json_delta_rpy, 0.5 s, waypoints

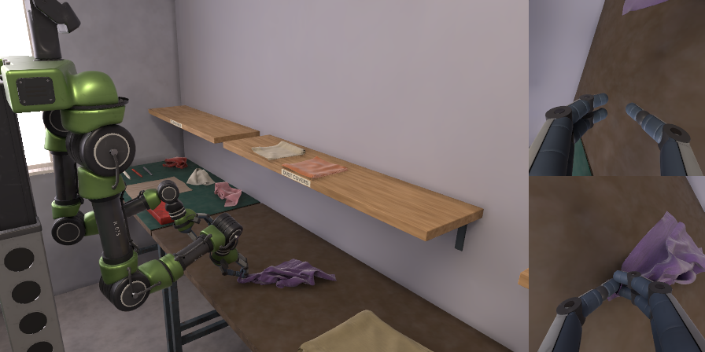R 507 -105 817, 56 7 -82, 71 -55 44, 0, tips 0 -5 143, 12 4 145, -12 8 146. L 506 126 883, 81 -2 -59, -57 -31 -77, 24, tips 0 21 146, 12 -20 146, -12 -20 146. Base. Camera -115 -1180 1607, 53 78 -33, 83 -56 0

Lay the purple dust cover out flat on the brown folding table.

{"right": {"position": {"x": -68.5, "y": -17.6, "z": -1.7}, "rotation": {"roll": -4.4, "pitch": -1.2, "yaw": 2.1}, "thumb": {"thumb_x": 0.0, "thumb_y": 1.9, "thumb_z": -0.7}, "index": {"index_x": 0.0, "index_y": -1.0, "index_z": -0.3}, "middle": {"middle_x": 0.0, "middle_y": -4.0, "middle_z": -1.6}}, "left": {"position": {"x": 0.1, "y": -0.2, "z": 0.0}, "thumb": {"thumb_x": 0.0, "thumb_y": 0.6, "thumb_z": 0.3}, "index": {"index_x": 0.0, "index_y": -0.9, "index_z": -0.1}, "middle": {"middle_x": 0.0, "middle_y": -0.3, "middle_z": 0.2}}, "base": {"forward": 0.0, "left": 0.1, "turn_left": 0.0}}
